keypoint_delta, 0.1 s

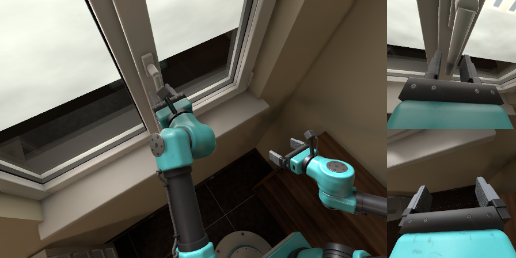R 328 699 280, -43 59 69, 87 6 49, 94. L -98 471 363, -52 12 85, 85 0 52, 40. Camera 1957, -1 88 47, 100 1 0

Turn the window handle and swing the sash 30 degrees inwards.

R500500500 L494501508495500497503500501
